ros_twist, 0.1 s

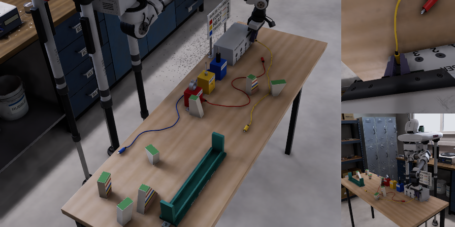R 677 427 53, -13 3 -99, -12 -99 -1, 12. Base. Camera 1176 -1478 1296, -35 66 -67, 91 42 -6

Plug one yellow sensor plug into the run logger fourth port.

twist: {linear: {x: -0.018, y: 0.002, z: 0.001}, angular: {x: 0.00, y: 0.00, z: 0.00}}
gripper: {position: 0.000}
cmd_vel: {linear: {x: 0.000, y: 0.000}, angular: {z: 0.00}}
